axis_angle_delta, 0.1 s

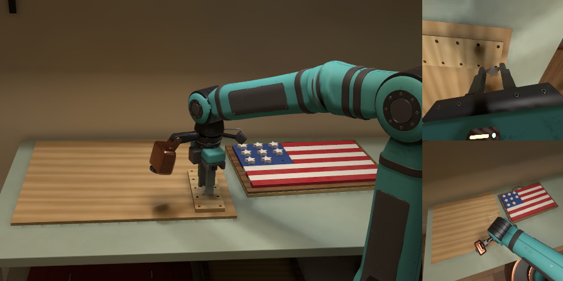R 381 408 75, 0 0 -100, -82 -58 0, 31. Camera -910 201 823, 89 14 -43, 17 -98 5

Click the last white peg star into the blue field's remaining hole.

position: 4.6 -2.9 2.7; rotation: -0.10 0.12 0.99 0.5; gripper: 2.8
